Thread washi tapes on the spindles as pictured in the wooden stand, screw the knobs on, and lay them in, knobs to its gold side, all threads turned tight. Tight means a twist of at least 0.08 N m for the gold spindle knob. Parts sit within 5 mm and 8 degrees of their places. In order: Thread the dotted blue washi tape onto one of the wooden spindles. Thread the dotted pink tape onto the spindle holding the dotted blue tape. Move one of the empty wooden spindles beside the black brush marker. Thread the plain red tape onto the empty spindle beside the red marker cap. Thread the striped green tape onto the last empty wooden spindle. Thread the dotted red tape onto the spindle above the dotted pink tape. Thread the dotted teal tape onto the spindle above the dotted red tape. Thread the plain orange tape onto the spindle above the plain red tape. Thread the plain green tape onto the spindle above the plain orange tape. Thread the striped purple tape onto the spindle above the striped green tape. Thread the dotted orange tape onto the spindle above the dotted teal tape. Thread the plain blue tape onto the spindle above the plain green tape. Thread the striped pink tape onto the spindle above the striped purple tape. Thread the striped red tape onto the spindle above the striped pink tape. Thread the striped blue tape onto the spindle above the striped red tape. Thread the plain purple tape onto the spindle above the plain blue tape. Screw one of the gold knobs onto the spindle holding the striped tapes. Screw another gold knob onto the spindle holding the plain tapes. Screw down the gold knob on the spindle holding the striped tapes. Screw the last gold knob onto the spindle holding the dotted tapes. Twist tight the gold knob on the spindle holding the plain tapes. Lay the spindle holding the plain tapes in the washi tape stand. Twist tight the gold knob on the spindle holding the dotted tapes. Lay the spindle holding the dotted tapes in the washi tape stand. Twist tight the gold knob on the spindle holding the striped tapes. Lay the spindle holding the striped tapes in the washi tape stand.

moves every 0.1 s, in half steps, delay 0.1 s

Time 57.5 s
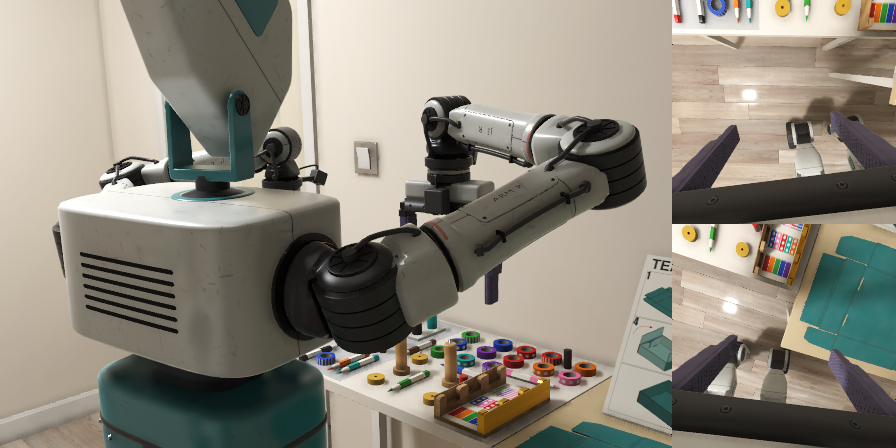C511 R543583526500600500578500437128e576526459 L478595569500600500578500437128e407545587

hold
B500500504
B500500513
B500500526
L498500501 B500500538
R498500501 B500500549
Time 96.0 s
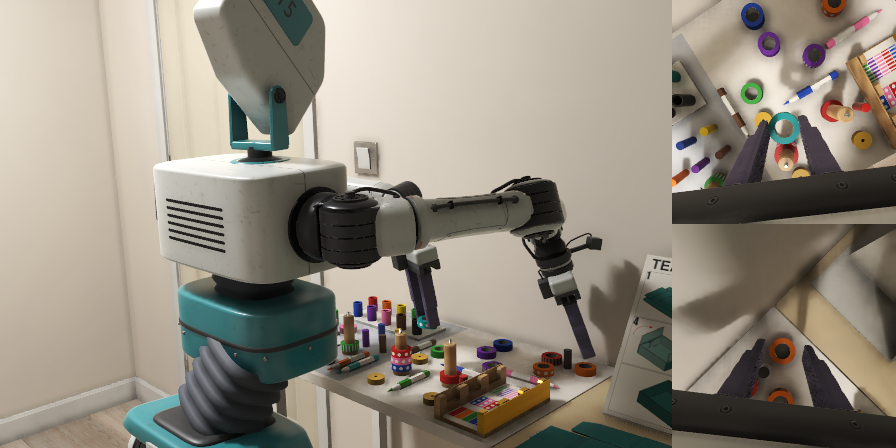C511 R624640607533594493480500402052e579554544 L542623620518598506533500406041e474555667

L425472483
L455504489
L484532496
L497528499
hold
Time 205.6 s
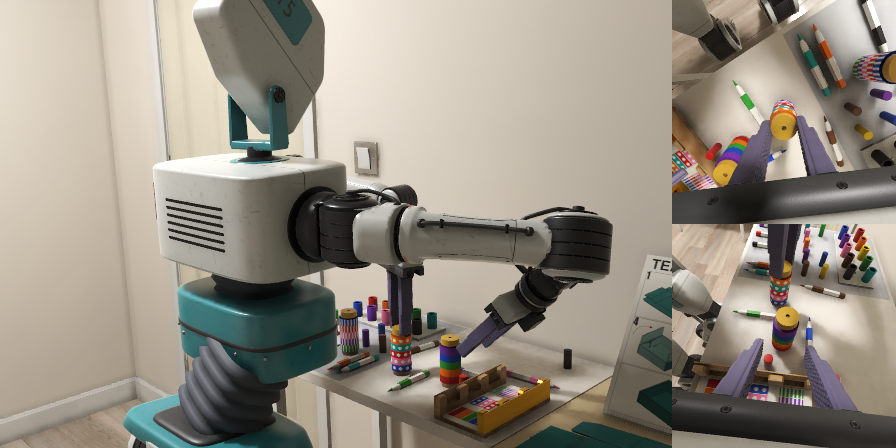C511 R563629590453571553575500567057e578556486 L531629617500600500468500595035e475555666

L498524501500580500500
L497520499498596501500
L497518499498598501500
L498518501499600503500
L498518501501600502500
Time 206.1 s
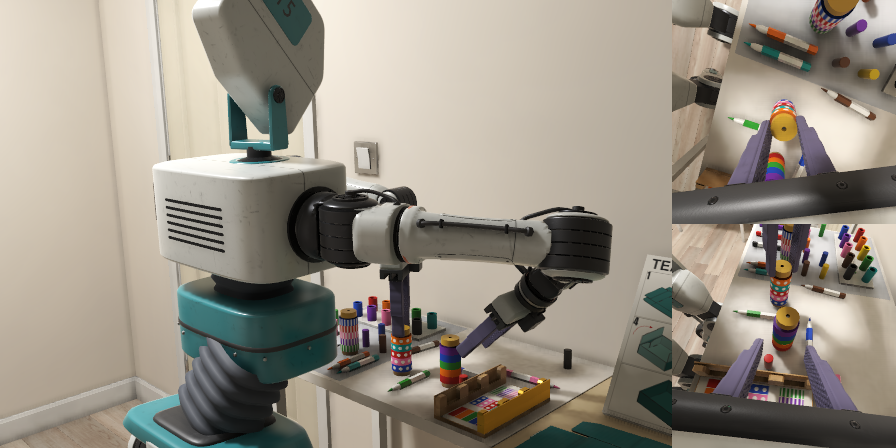C511 R563629590453571553575500567057e578556486 L532630617500600500542500591035e475555666

L497518502500600500500
L497518502498600501500
L498518501501600502500
L498518501501600502500
L498518501501600502500
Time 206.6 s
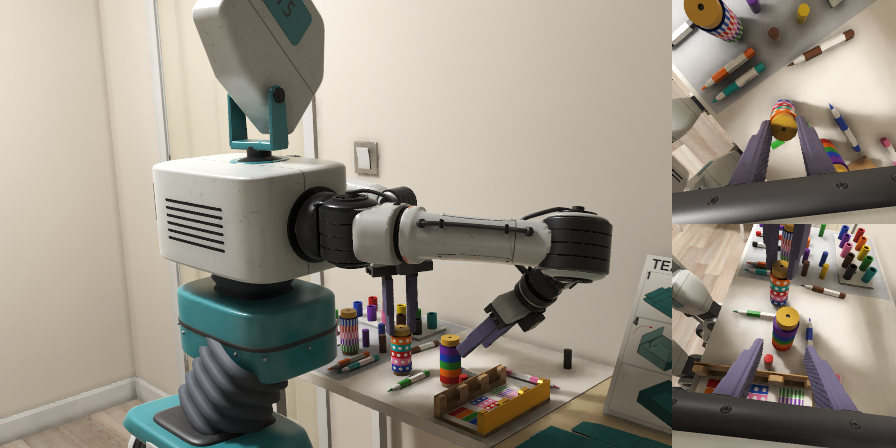C511 R563629590453571553575500567057e578556486 L531630617500600500600500509035e475555666

L498518501501600502500
L498518501501600502500
L498518501500600500500
L498518501500600500500e500502500
L498518501500600500500e500500500
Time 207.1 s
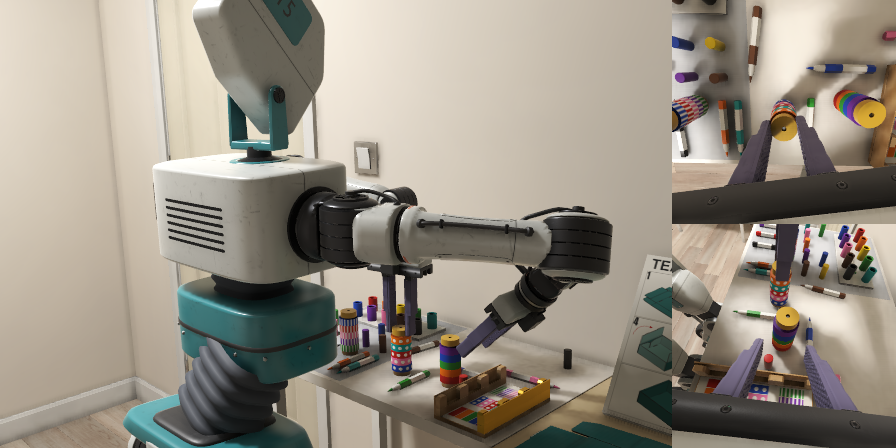C511 R563629590453571553575500567057e578556486 L531630617500600500572500431035e475554666

L498518501500600500500e500502500
L498518501501602502500
L497518502501602502500
L495518503501594502500
L495518503501558502500
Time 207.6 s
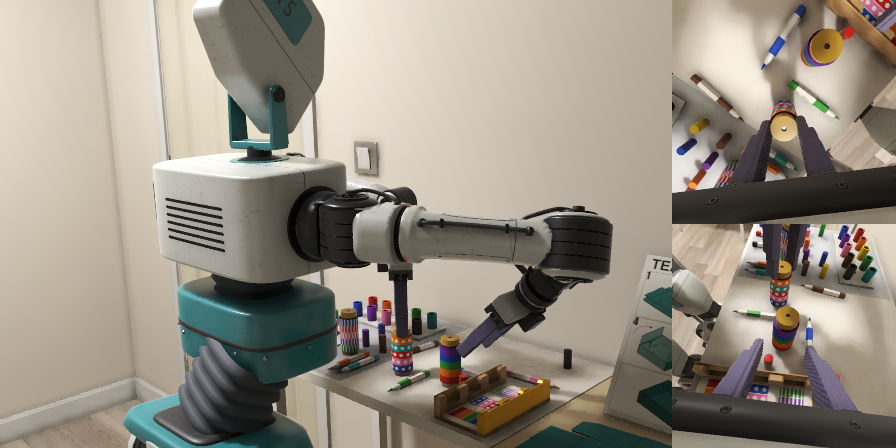C511 R563629590453571553575500567057e578556486 L532630616501600500478500402035e475553666

L498518504501522502500
L498518504
hold
hold
L498510504
L498502504501500502517
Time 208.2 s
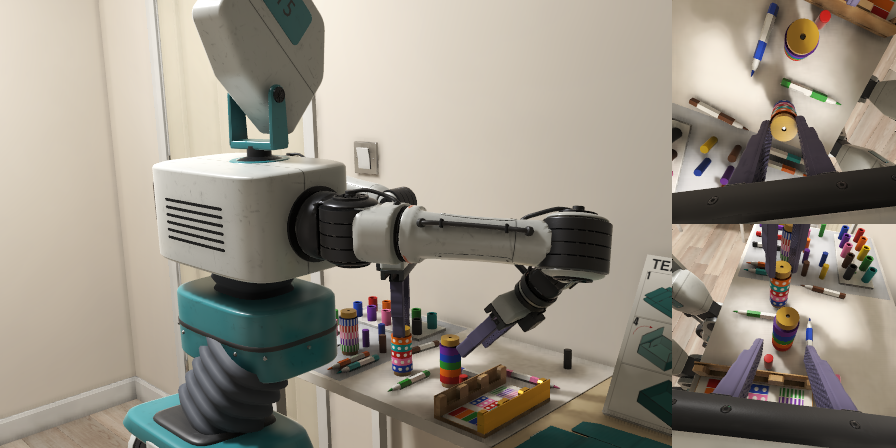C511 R563629590453571553575500567057e578556486 L532630617501600500469500405035e475553666

hold
L497500502
hold
hold
hold
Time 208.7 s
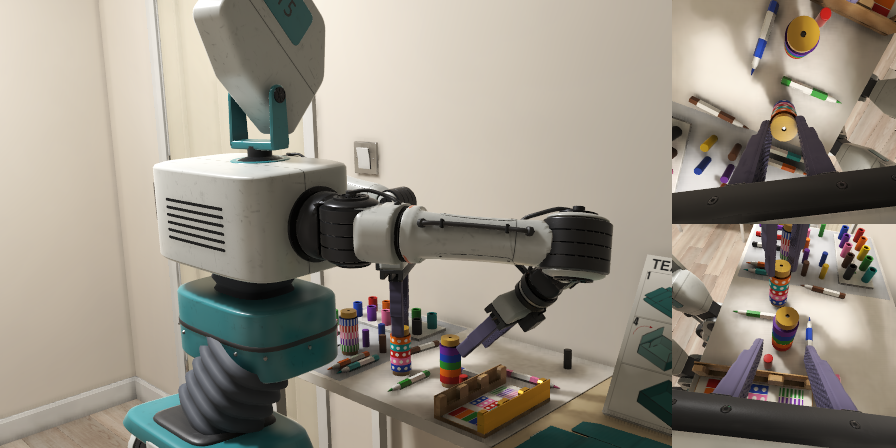C511 R563629590453571553575500567057e578556486 L531630617500600500469500405036e475553666

hold
hold
L500498500
L500486500500496500500
L502474499500492500500
L507470496500482500500
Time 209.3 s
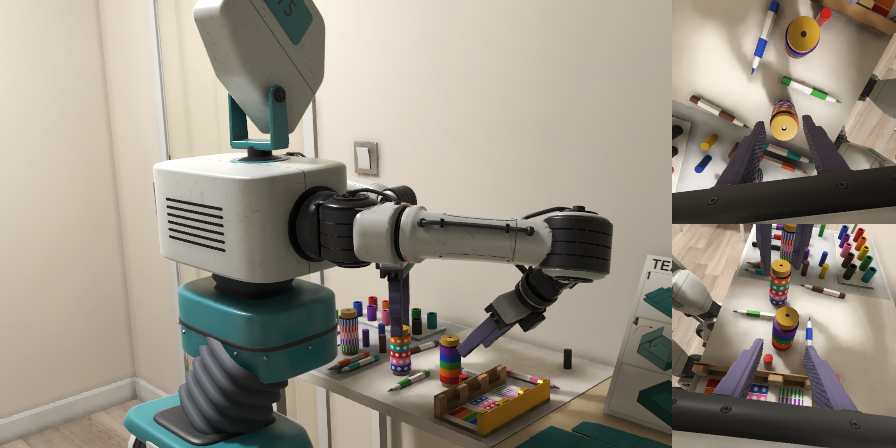C511 R563629590453571553575500567057e578556486 L531628617500600500471500404052e475551666

L513470490500472500500
L517474485500466500500
L522476482500464500500
L524478481500464500500
L524482481500466500500
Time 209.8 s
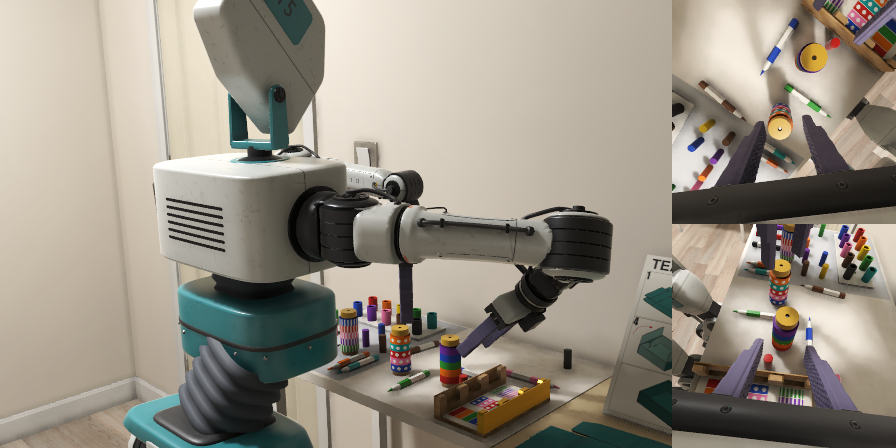C511 R563629590453571553575500567057e578556486 L536620614500600500500500400052e479548662

L526484480500466500500
L526484480500464500497
L526484480500464500500
L526484480499466498500
L527486479501466497500
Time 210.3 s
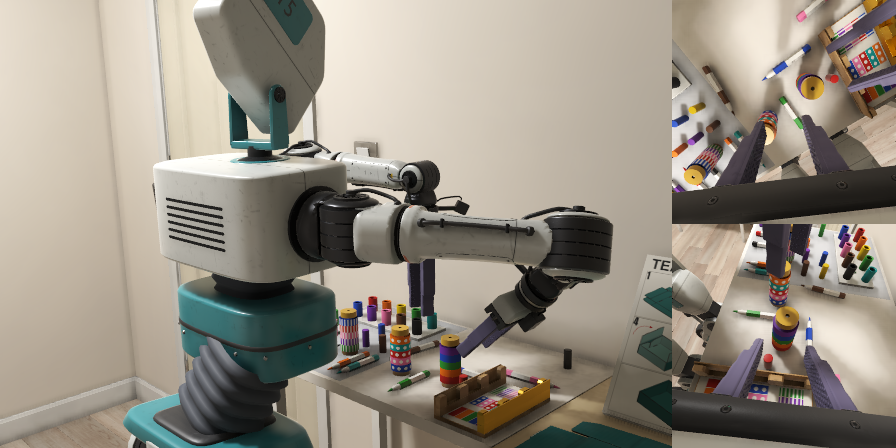C511 R563629590453571553575500567057e578556486 L543615608499600500534500406049e485545655

L526486478502466499500
L526486478500466500500
L527488479500464500500
L527492479500466500500
L526494480499468498500
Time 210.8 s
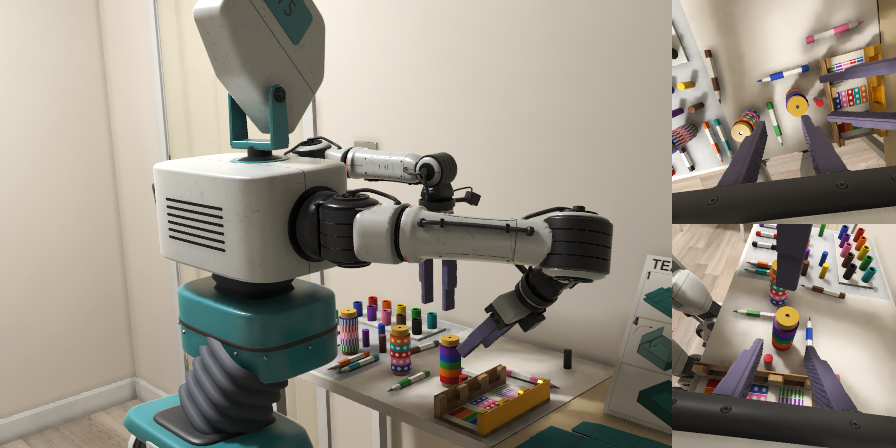C511 R563629590453571553575500567057e578556486 L550612602499600501564501423049e491544646

L519500484499474498500
L511506491500482500500
L505506497
L502502499500498500500
hold
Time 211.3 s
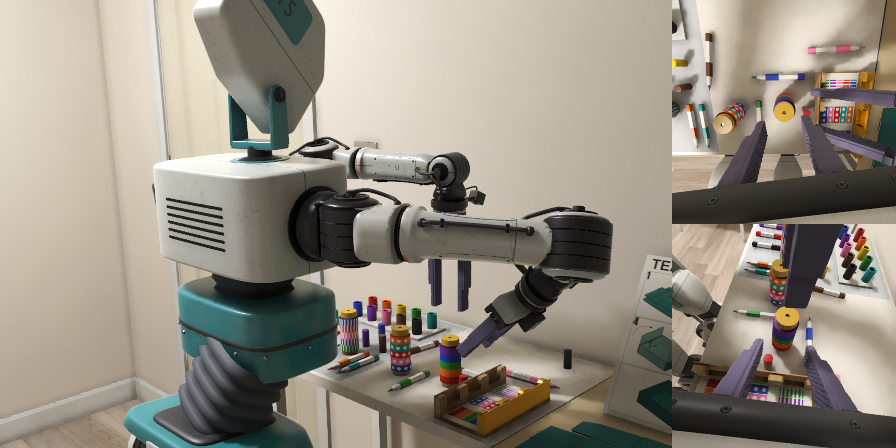C511 R563629590453571553575500567057e578556486 L554612599499600500576501435049e493544643

hold
R492512507 L500500500499500498500
R482524517500498500500 L499502503
R478530522 L499514503499502498500
R481532523 L500528500
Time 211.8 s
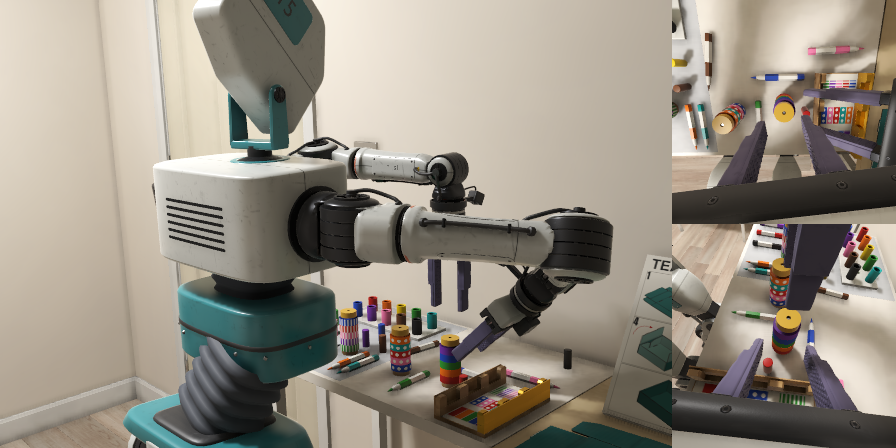C511 R560633593452571552574500567057e579557489 L554613600501600500576499435049e493545644

R479532524 L500542500
R478532522 L500550500
R479532524 L500554500
R481530523 L502550499
R486522515 L500536500
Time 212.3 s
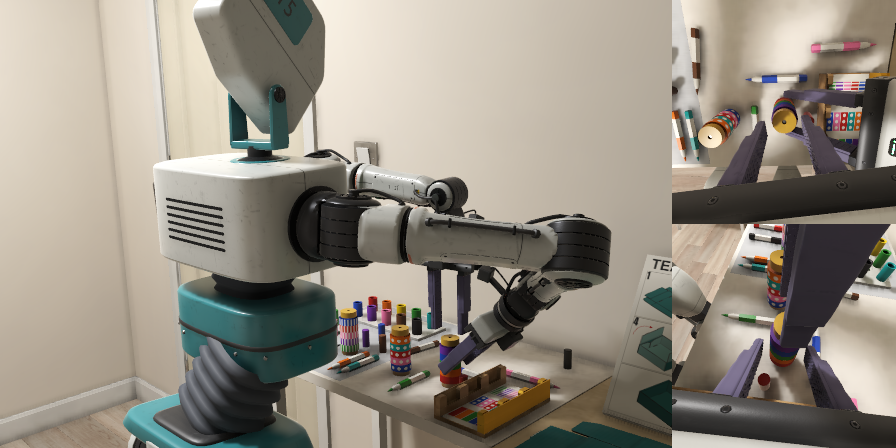C511 R554642599452571552574500567057e581561497 L554626600500600500576499435049e493551644

R491514508 L500518500
L500506500
L500502500
hold
R500500500500500500478 L500500500500500500476
hold
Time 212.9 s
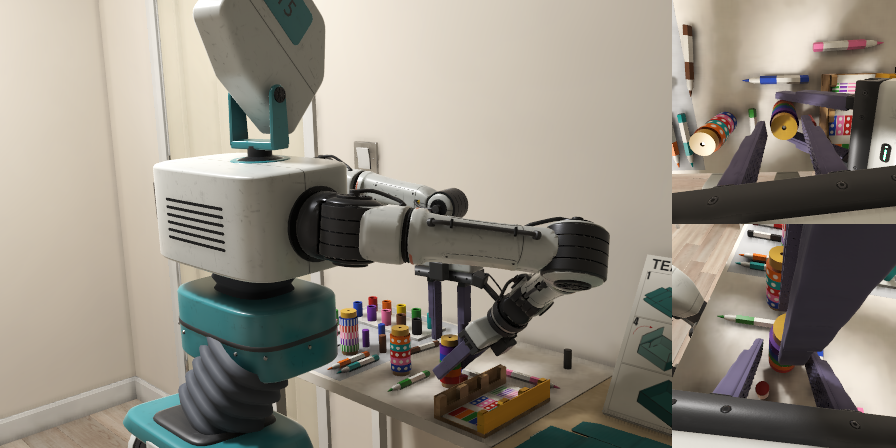C511 R553644600452571552574500567057e581562498 L554629599501600500576499435049e493553644

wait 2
R500500500
hold
R498502501500500500494 L500502500
R499506503 L500506500
R499510503 L500508500500516500500
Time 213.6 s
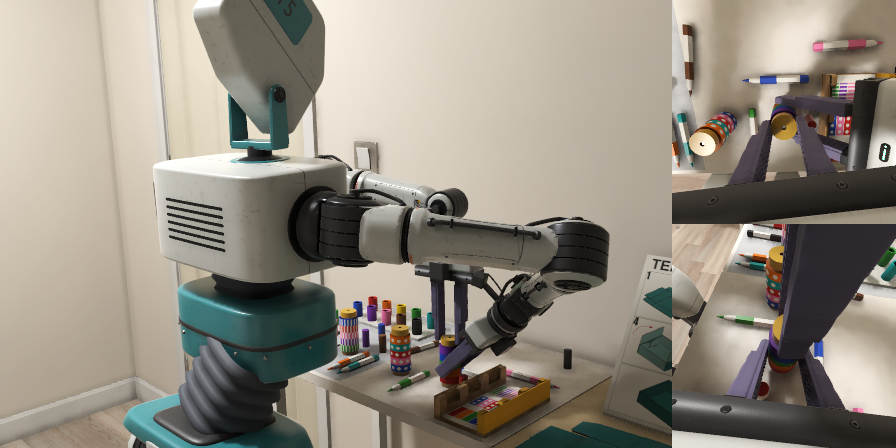C511 R553644601452571552574500567041e582562499 L554629599501600500576499435035e493553644

L500510500500546500500
L500510500500568500500
L500510500500574500500
L499510498500574500500
L499510498500576500500
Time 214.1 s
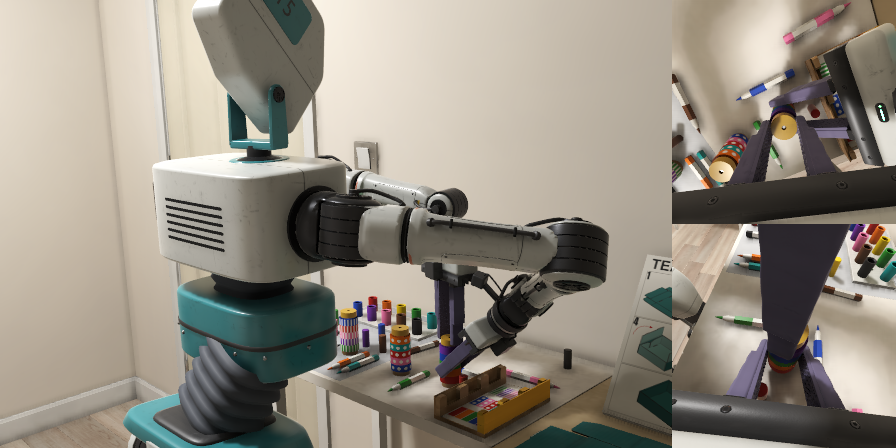C511 R553644601453570553574500567041e582562499 L554629600501600500536500407035e493553644

R499506498e502492503 L499506498498560501500
R498502497 L499502498499530503500
R499500498 L499500498501508502514
L499500498500502500500
hold
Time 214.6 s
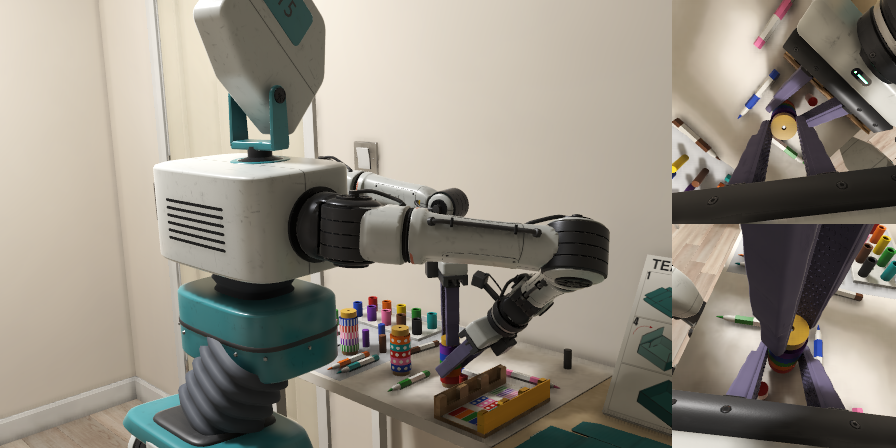C511 R553644601452571552574500567041e582561499 L554629600501600500503500400035e493553644

R500500500
hold
hold
L500492500
L500480500
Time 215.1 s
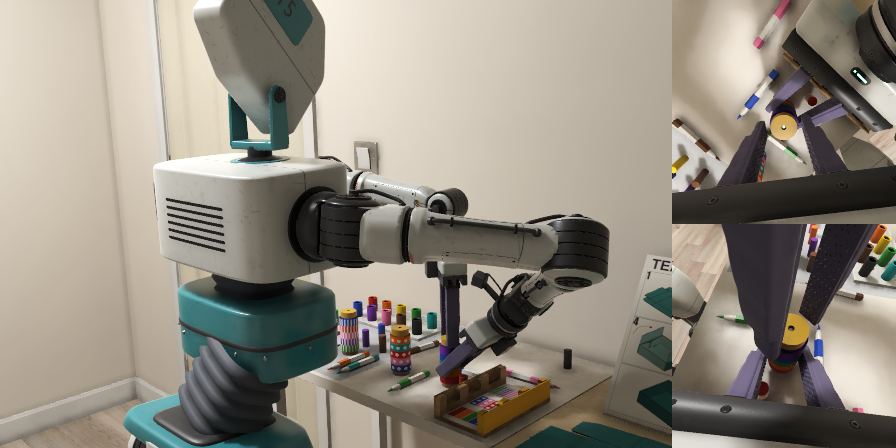C511 R553644601452571552574500567041e582561499 L554628599501600500502500400049e493553644

L500460500
L500440500
L498436501
L500444500
L500462500
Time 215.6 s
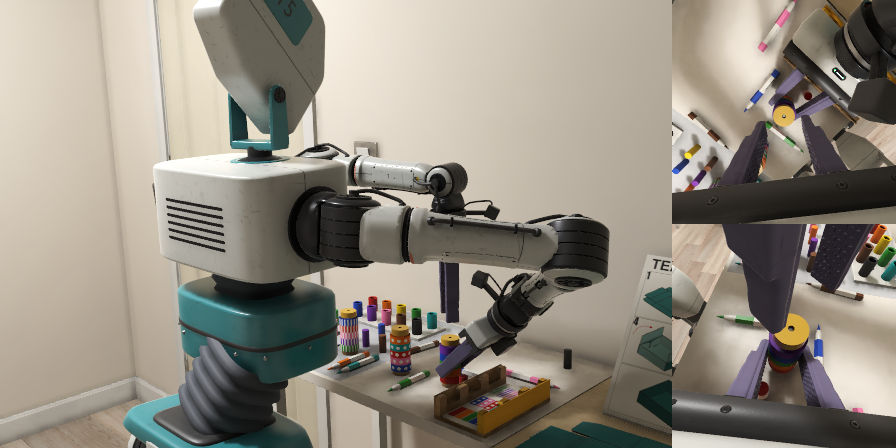C511 R553644601452571552574500567041e582561499 L554614599501600499502499400049e493546644

hold
L500498500
hold
hold
L488504511501492502500
R500498500 L473506525501484502500
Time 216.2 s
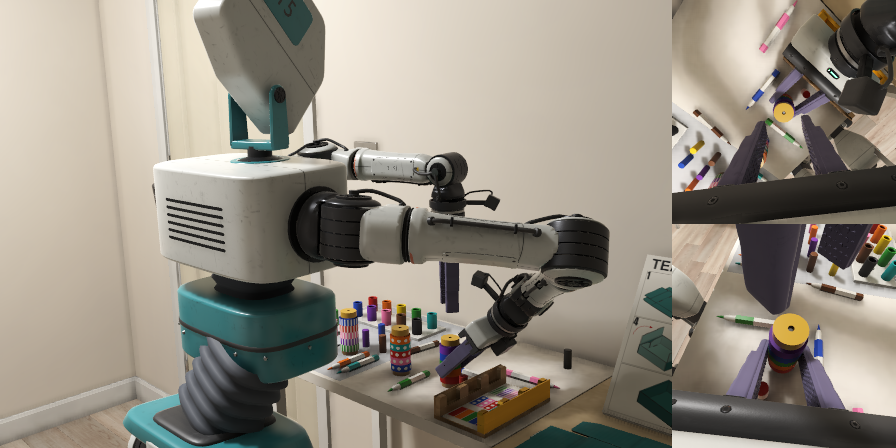C511 R553644601452571552574500567041e582561499 L554612600500600500503500400049e492545645

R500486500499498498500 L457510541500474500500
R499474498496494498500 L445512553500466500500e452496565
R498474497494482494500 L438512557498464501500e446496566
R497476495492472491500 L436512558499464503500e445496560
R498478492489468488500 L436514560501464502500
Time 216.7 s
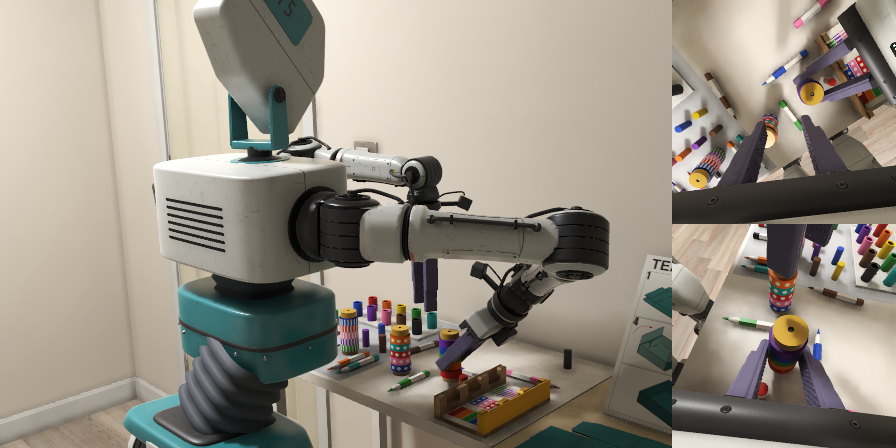C511 R553639600450574545567500574041e583557502 L540615613500600500532499405049e479544662

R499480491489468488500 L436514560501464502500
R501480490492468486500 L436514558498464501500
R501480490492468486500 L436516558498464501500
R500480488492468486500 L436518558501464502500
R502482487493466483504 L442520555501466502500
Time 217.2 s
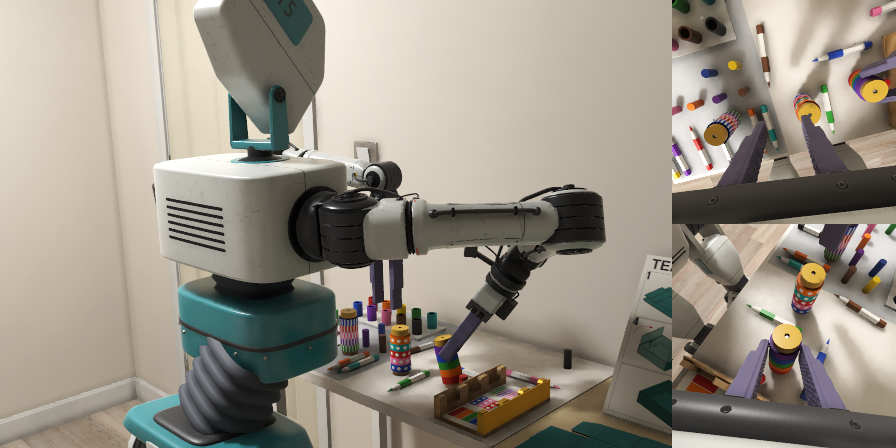C511 R553633597450584522541500591042e584551512 L522619629501600499563499422049e459545676

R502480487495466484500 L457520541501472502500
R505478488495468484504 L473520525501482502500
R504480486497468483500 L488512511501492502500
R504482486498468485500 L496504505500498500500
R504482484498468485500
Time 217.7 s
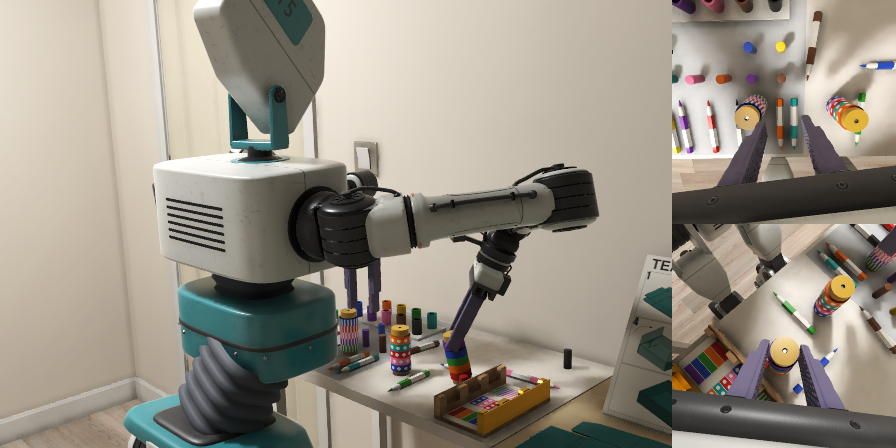C511 R553628594460592504510500599041e583544519 L513623637500600500576500435049e451547679

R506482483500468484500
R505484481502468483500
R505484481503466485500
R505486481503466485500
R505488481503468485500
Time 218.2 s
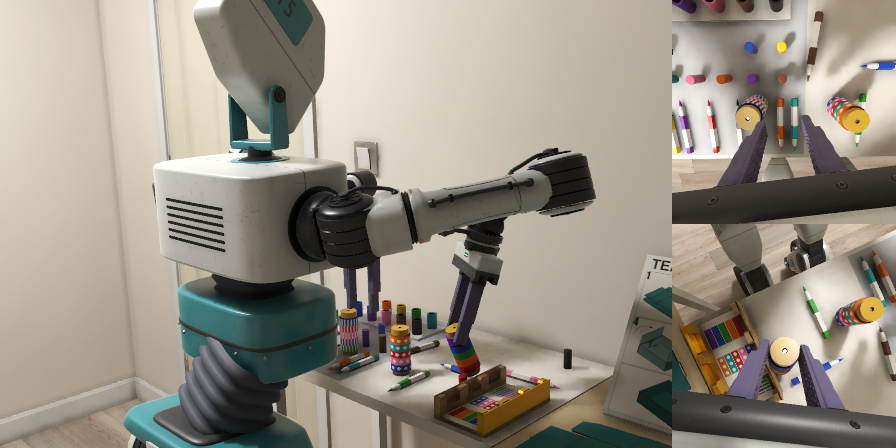C511 R555623589475597495478500598041e583539520 L513623637500600500576500435049e451547679

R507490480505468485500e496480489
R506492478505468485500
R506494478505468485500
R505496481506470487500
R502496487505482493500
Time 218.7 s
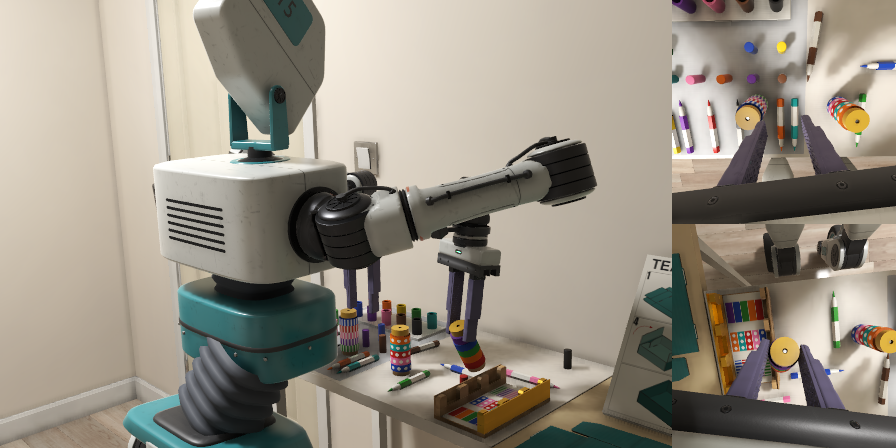C511 R557621583492600495449500586041e582536515 L513623637500600500576500435049e451548679

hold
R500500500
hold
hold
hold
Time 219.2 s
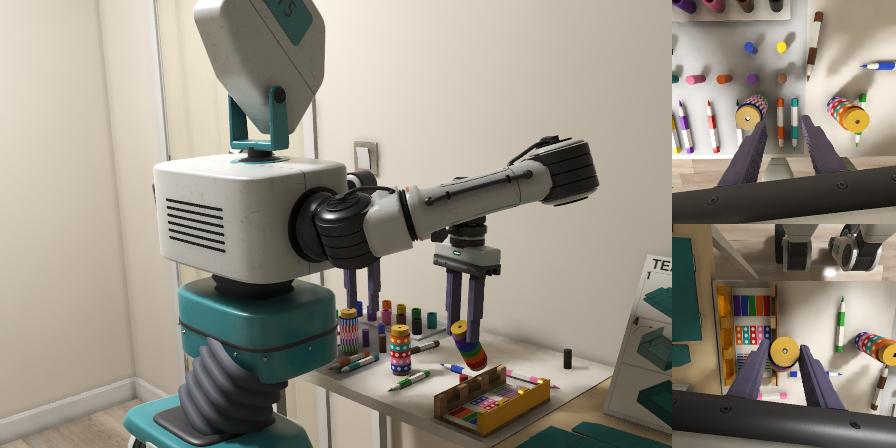C511 R557621582494600496445500583041e582535515 L513623637500600500576500435049e451548679

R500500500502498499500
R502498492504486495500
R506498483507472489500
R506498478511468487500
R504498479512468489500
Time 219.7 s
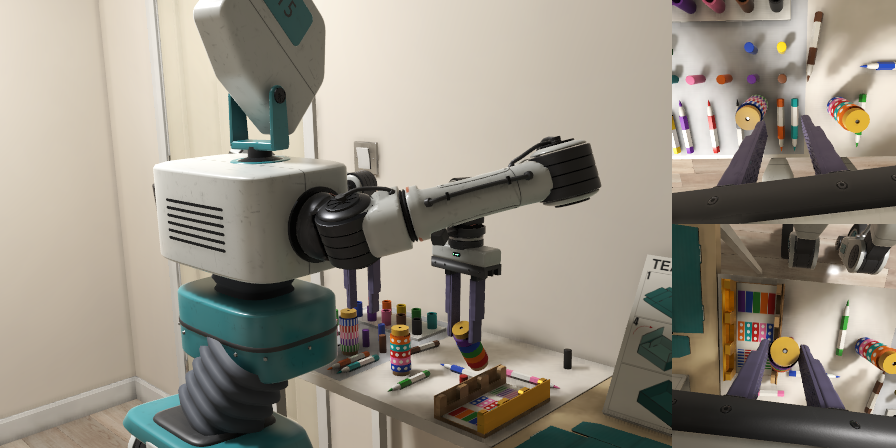C511 R558621579500600500433500574041e581536509 L513623637500600500576500435049e451548679

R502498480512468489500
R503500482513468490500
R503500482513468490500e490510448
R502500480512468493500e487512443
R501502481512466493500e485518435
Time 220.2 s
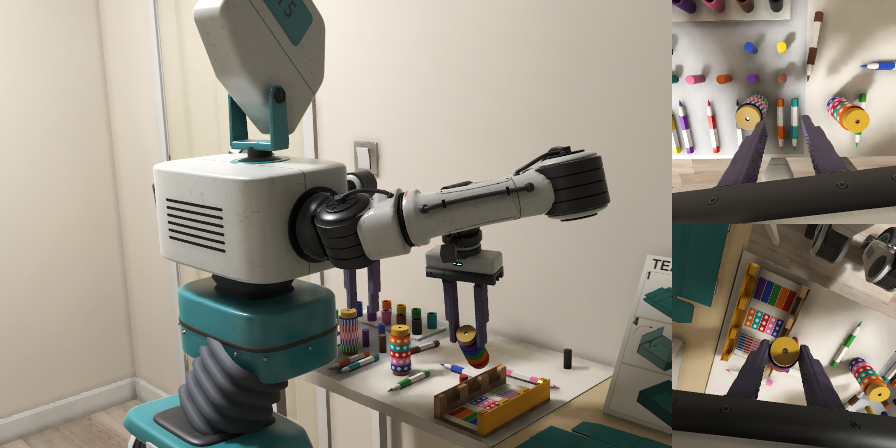C511 R559621574508599514413500550041e579539494 L513623637500600500576500435049e451547679

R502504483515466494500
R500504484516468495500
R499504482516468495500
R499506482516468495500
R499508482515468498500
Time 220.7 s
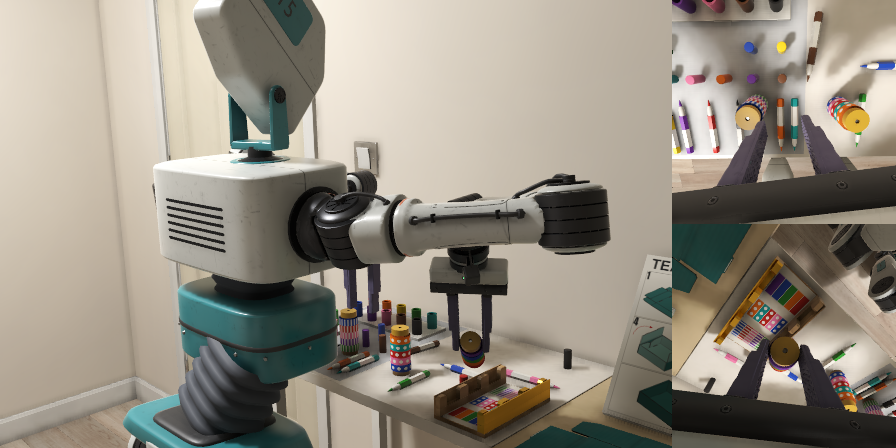C511 R559622569507595529403500523041e573546478 L513623637500600500576500435049e451548679

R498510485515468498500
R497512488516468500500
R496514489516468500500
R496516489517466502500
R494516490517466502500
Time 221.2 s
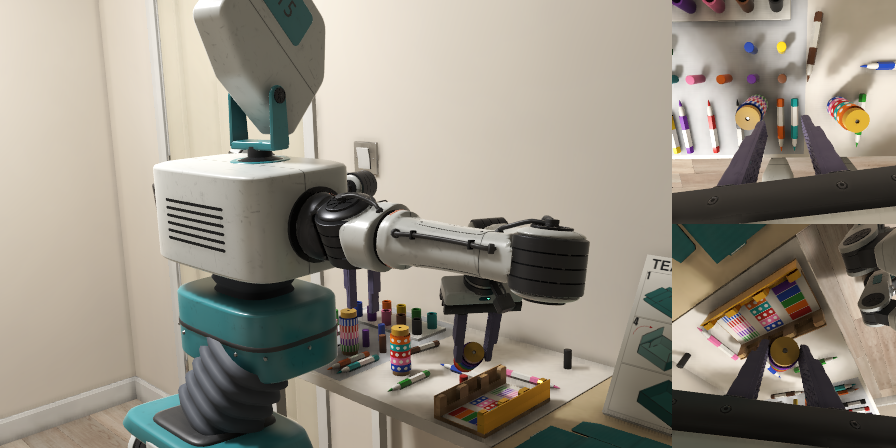C511 R558625565496590544400500492041e561555461 L513623637500600500576500435049e451548679

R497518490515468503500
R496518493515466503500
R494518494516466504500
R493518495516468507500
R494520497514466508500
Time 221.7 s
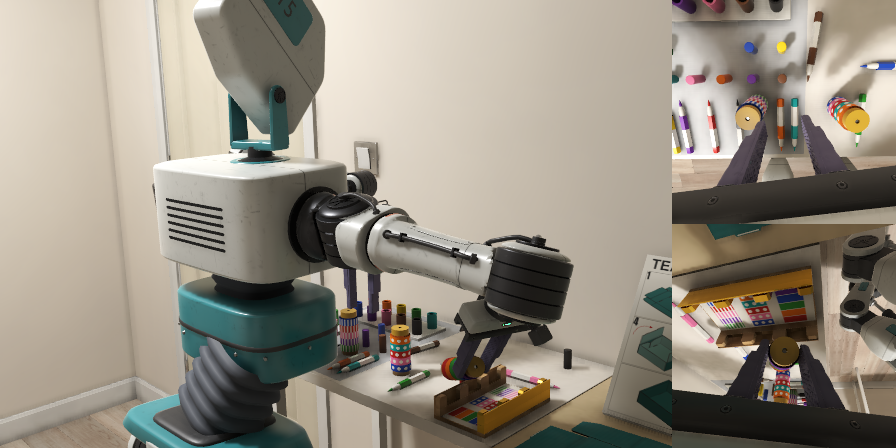C511 R557630563475580554409500458041e555558456 L513623637500600500576500435049e451548679

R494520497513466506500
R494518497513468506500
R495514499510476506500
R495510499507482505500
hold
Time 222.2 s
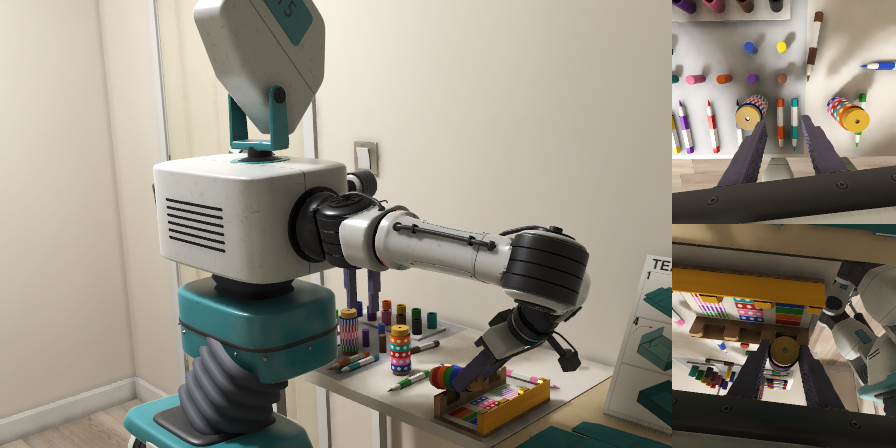C511 R555635562455572553424500435041e562556463 L513623637500600500576500435049e451548679

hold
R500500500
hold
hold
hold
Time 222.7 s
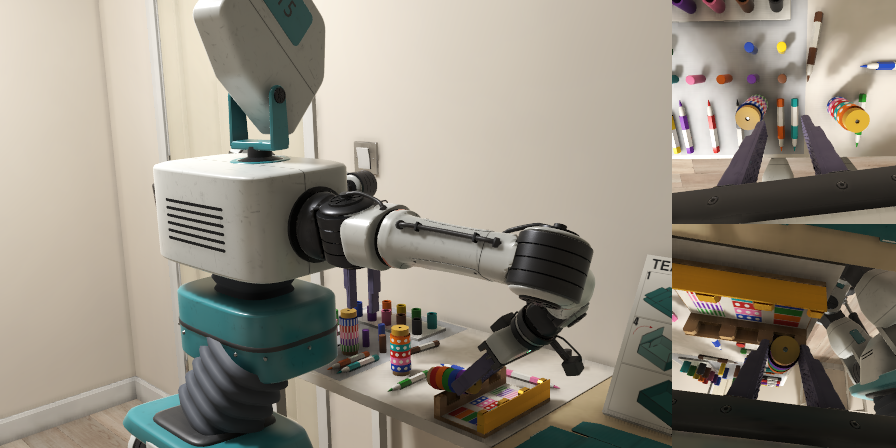C511 R555636562453571553425500433041e563556463 L513623637500600500576500435049e451548679

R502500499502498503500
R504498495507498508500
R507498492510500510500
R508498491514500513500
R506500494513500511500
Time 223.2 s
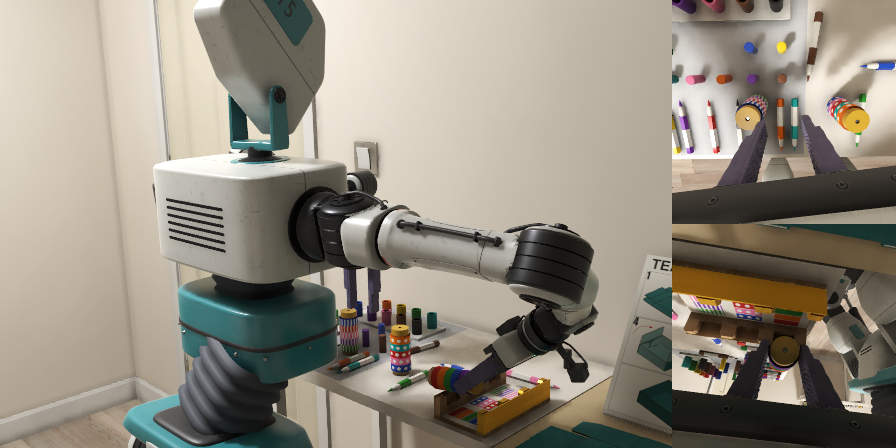C511 R556635561449565556426500433041e563556463 L513623637500600500576500435049e451548679

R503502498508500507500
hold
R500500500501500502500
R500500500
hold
